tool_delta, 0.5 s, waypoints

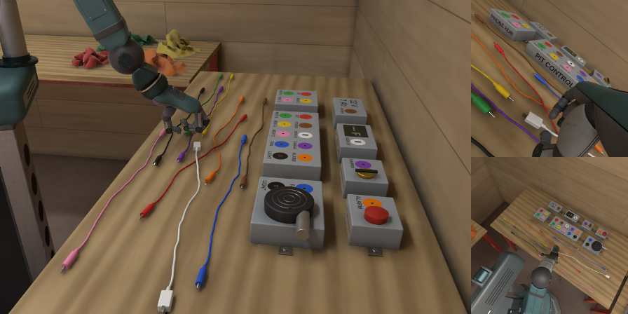R -118 436 953, 0 99 14, 100 0 -2, 13, tips 17 27 106, 17 66 107, 6 44 74. Base. Camera 481, 0 46 89, 100 0 0

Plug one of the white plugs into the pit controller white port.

R505524542500500499499t500501500i500500500m500500500 B500500500
